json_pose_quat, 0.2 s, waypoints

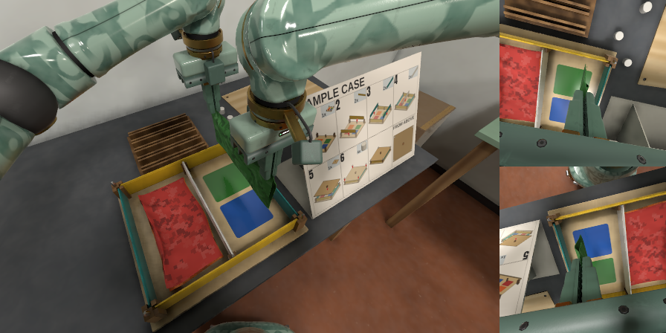R 384 -33 223, -1 0 -100, -52 85 0, 2. L 568 80 220, 0 1 -100, 52 -86 -1, 3. Base. Head 0 52. Camera 162 -1 517, 62 0 -79, 0 -100 0
{"right": {"position": [0.384, -0.033, 0.223], "rotation": [0.003, 0.271, -0.963, 0.000], "gripper": 0.002}, "left": {"position": [0.568, 0.080, 0.220], "rotation": [0.003, -0.963, -0.269, 0.001], "gripper": 0.003}, "base": [0.000, 0.000, 0.000], "head": [-0.001, 0.906]}

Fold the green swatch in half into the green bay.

{"right": {"position": [0.383, -0.032, 0.223], "rotation": [0.003, 0.270, -0.963, 0.001], "gripper": 0.001}, "left": {"position": [0.567, 0.082, 0.221], "rotation": [0.002, -0.963, -0.269, 0.000], "gripper": 0.005}, "base": [0.003, -0.005, -0.006]}
